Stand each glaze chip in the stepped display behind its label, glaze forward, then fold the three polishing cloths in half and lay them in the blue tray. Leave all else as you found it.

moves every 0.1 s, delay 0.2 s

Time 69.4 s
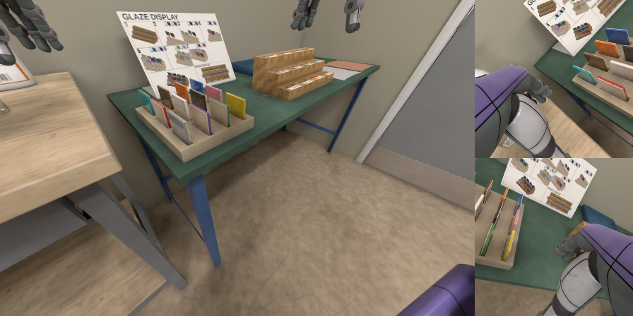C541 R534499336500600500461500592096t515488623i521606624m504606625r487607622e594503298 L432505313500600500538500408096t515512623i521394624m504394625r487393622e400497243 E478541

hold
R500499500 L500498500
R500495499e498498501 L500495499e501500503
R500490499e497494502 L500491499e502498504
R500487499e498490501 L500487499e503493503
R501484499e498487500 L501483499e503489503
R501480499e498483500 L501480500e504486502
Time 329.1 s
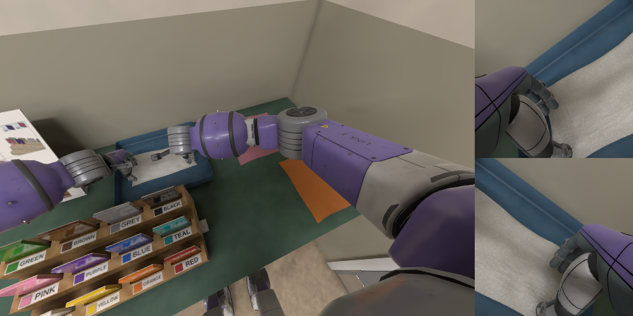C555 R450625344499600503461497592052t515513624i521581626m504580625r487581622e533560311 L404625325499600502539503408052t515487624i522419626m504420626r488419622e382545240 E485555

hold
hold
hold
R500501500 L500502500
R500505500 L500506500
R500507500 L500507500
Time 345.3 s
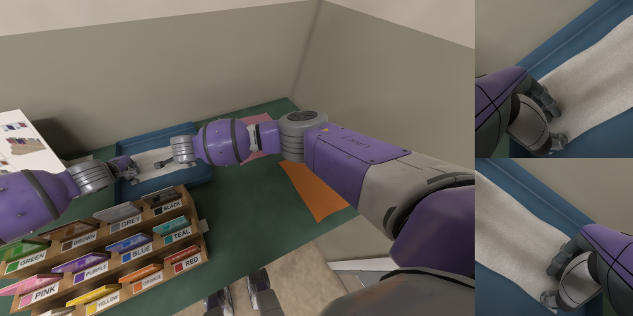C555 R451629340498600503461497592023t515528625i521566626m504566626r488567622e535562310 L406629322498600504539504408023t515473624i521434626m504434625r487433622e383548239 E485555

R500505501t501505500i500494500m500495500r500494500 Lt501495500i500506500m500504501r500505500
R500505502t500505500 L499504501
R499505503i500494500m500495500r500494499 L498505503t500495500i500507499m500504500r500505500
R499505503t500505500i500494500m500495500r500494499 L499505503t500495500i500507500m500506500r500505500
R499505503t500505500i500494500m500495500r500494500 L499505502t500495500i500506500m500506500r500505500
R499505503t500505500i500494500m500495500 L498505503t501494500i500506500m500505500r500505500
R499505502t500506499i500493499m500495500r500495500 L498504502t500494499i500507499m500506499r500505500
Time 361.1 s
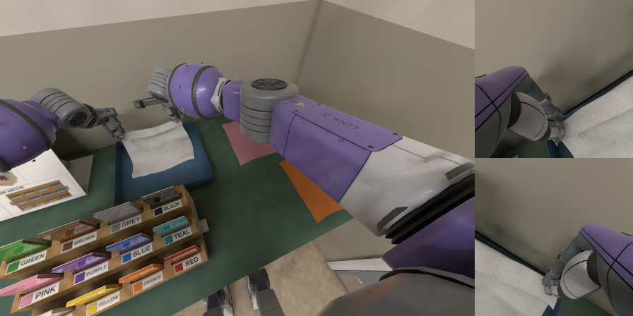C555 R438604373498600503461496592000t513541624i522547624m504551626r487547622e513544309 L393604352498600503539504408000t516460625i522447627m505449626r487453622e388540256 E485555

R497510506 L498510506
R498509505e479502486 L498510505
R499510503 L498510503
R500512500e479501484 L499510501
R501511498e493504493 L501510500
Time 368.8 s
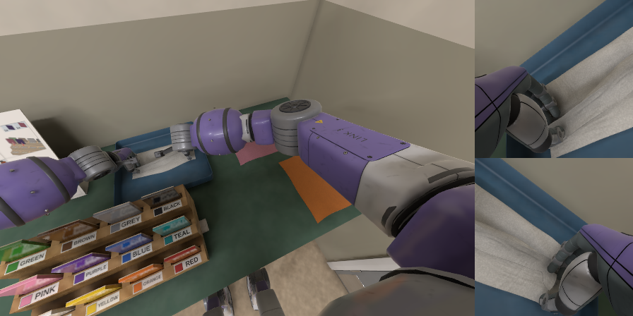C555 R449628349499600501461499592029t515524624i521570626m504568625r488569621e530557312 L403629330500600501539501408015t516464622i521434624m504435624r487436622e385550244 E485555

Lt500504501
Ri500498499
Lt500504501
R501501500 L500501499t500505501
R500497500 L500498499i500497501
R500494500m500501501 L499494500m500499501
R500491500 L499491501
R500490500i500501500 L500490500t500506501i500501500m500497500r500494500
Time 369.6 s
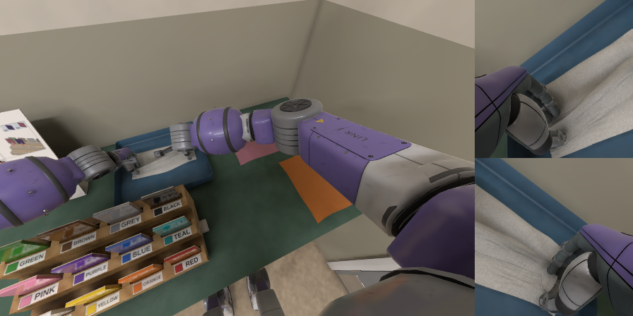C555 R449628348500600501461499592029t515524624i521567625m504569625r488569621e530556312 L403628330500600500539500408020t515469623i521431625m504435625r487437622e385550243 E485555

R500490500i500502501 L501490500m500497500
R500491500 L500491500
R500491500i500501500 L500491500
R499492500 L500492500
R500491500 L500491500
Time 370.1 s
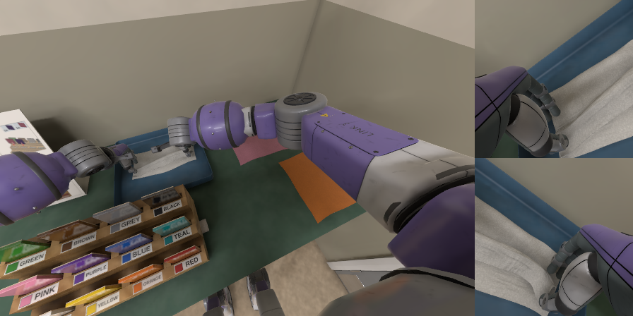C555 R450622348500600501461499592030t515524624i521569626m504569626r488569621e531554313 L403623330500600500539500408028t515475624i521432625m504432625r487432622e384548242 E485555

R500493500 L500493500
hold
R500500500 L500500500
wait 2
R495501503500499500500t500505500i500496500m500494499r500495500 L499498499
R488501507 L498495499
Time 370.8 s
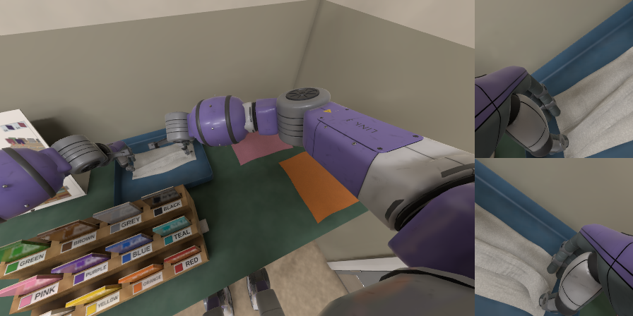C555 R449619348500600501461499592030t515524624i521569625m504569626r488569621e532552314 L403620330500600500539500408028t515475625i521432625m504432625r487431622e383546242 E485555

R484501508t500505500i500496500m500494500r500495500 L496493499
R484501509t500504500i500496500m500496500r500496500 L495492498
R484501509500499500500t500504500i500496500m500497500r500497500 L495491498
R483501509t500502500i500499500m500499500 L496491498
R484502510501499501500t500506498i500497499m500498499 L496491498
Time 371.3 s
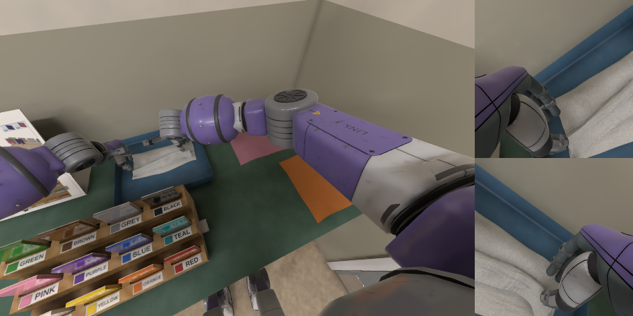C555 R444620352500600501460500592018t515530624i521564625m504563625r488563621e525552312 L402617329500600500539500408028t515475625i521432625m504432625r487431622e383545240 E485555

R485504509t500501500i499500500m499500500 L496491498
R488509507t500505499i500497500m500499500 L497491499
R491514505t501507498i500496499m500498499 L498492499
R494516503t500499500i500499500m500500501 L499493499
R496514502t499496501 L499494500
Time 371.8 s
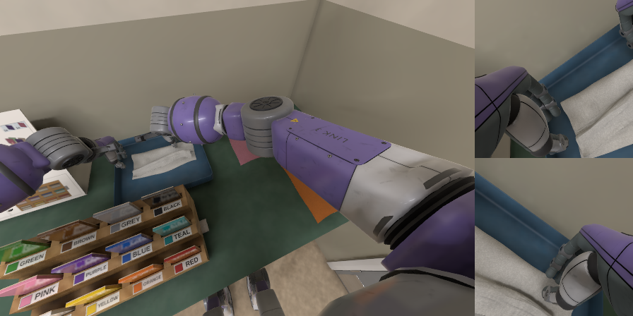C555 R435622357499600501459499591011t515534624i521561625m504561625r488561621e513553307 L400612328500600500539500408028t515475625i521432625m504432625r487431622e381543238 E485555

R499507499i500502501m500501501 L499497500
R502503496
R504501494
R504500493
R503500492
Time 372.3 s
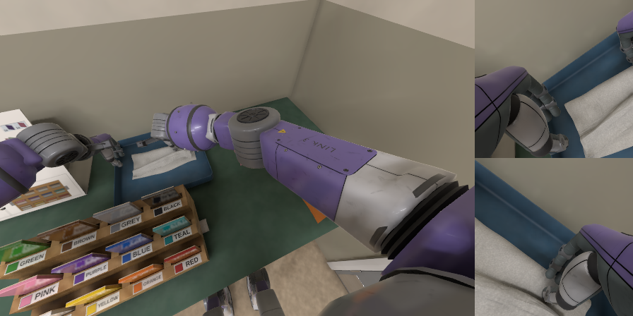C555 R434627357499600501459499591012t515534624i521560625m504560626r488561621e509555303 L399609328500600500539500408028t515475625i521432625m504432625r487431622e381542237 E485555

R503500492
R504500492
R504500492
R504500493
R503500492
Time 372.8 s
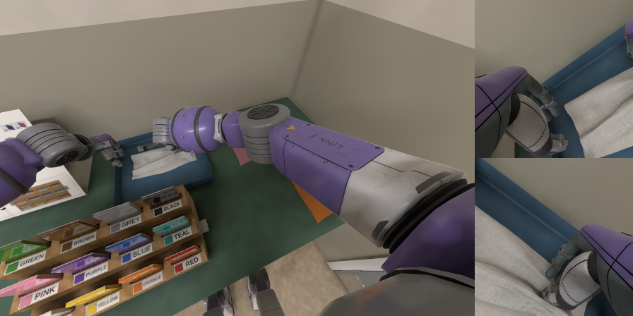C555 R436627352499600501459498591012t515533624i521560625m504560626r488561621e515555306 L399610328500600500539500408028t515475625i521432625m504432625r487431622e381542237 E485555

R503500492
R503501492
R504501493
R504500493
R503500492
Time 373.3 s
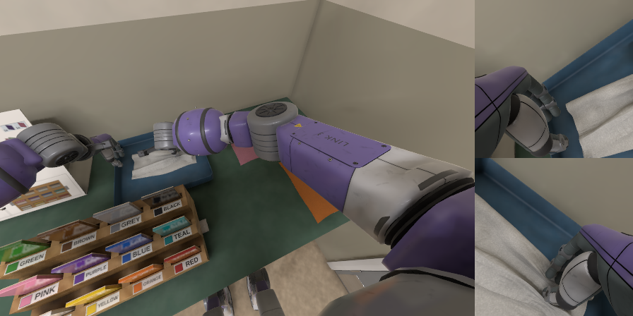C555 R437627348499600501459498591012t515533624i521560625m504560626r488561621e518556308 L399610328500600500539500408028t515475625i521432625m504432625r487431622e381542237 E485555

R503500492
R504500492
R504500493
R503500493
R503500492
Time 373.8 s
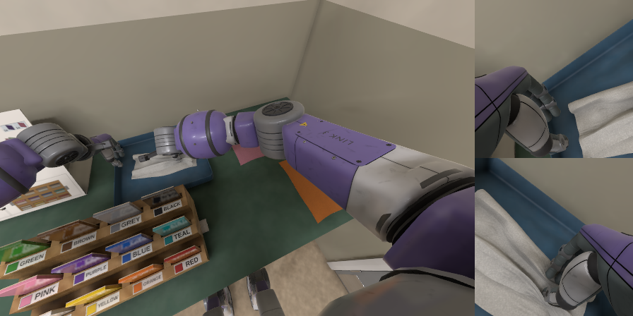C555 R440627344499600501459498591012t515533624i521560625m504560626r488561621e522556309 L399610328500600500539500408028t515475625i521432625m504432625r487431622e381542237 E485555

R503500492
R504501492
R503501492
R503500492
R504500492
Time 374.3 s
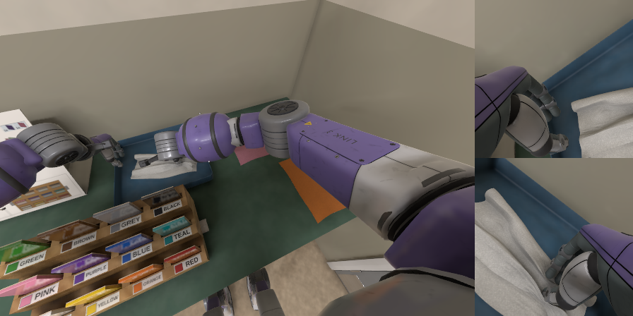C555 R442627340499600501459498591012t515533624i521560625m504560626r488561621e524556310 L399610328500600500539500408028t515475625i521432625m504432625r487431622e381542237 E485555

R504500493
R502500496
hold
hold
R499494503
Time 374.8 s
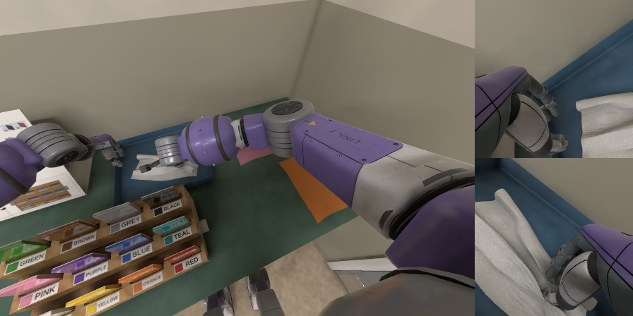C555 R443627336499600501459498591012t515533624i521560625m504560626r488561621e526557310 L399610328500600500539500408028t515475625i521432625m504432625r487431622e381542237 E485555

R498487506t500497500i500503500m500503500r500503500
R499482508t500491500i500509500m500509500r500508500
R500481510t500488500i500512500m500512500r500511500
R501482512i500509500
R503483514
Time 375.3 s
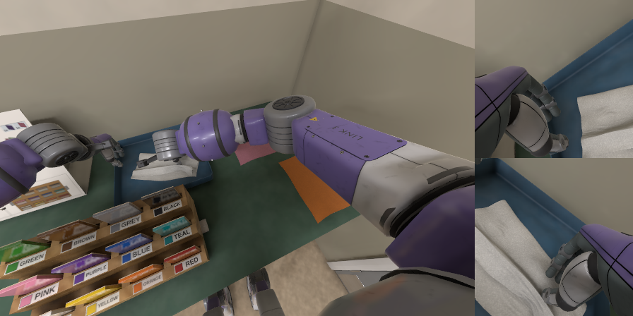C555 R443623338499600501459499591018t515530624i521564625m504564626r488564621e527554312 L399610328500600500539500408028t515475625i521432625m504432625r487431622e381542237 E485555

R505485516
R506487516
R506487517
R506488517
R507488517
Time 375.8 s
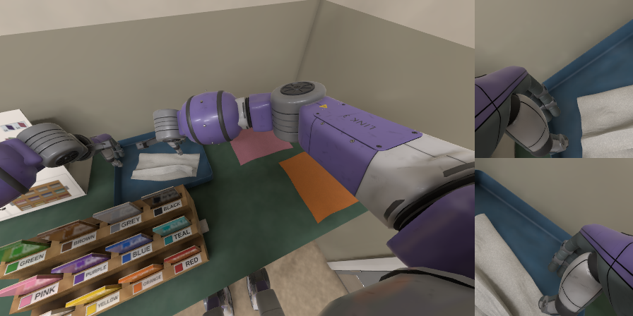C555 R445614346499600501459499591036t515521624i521572625m504573626r488573621e529548314 L399610328500600500539500408028t515475625i521432625m504432625r487431622e381542237 E485555

R507488516
R506489514
R505491511
R503495506
hold
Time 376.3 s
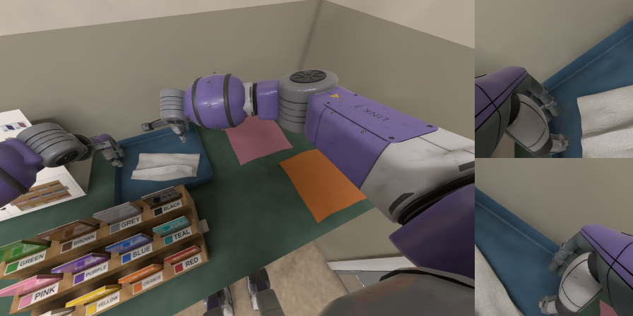C555 R448607355499600501459499591037t515521624i521572625m504573626r488573621e532544316 L399610328500600500539500408028t515475625i521432625m504432625r487431622e381542237 E485555

hold
R501504495500504500500t500502500i500498500m500498500r500499500 L503502505500505500500t500502500i500497500m500498500r500497500
R502509489500509500500t501504500e497509497 L505505511500509500500m500497500e502499508
R503513485500513500500t500501500i500499500e495513496 L507508515500512500500t500502500m500498500e504500512
R504514482500515500500 L509509518501515500500e505502514
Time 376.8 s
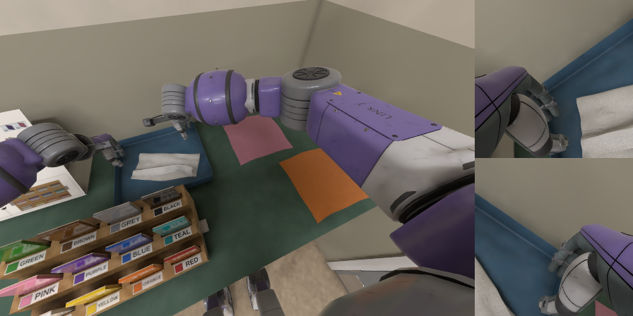C555 R449606356499600501461499592036t515521624i521572625m504573626r488573621e532544316 L400610329500600500536500407029t515475625i521432625m504431625r487431622e381542238 E485555

R504514481501516500500 L510510518501516500500
R504515481501516499500 L510510518500515499500
R504518482500515499500 L508514517500513500500
R503520486500512500500 L506517514501510500500
R501523492500507500500 L504520507501506500500
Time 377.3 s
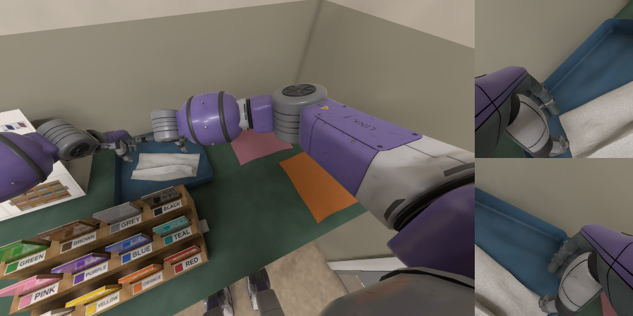C555 R451614346500600502489498599033t515522624i521571625m504571626r488572621e529551313 L405615338500600500510500400033t515477624i521429625m504429625r487428622e384543246 E485555

R500522498 L501520502
R500517499 L500517500
R501512500 L500512500500500500500
R500506500 L500506500
hold
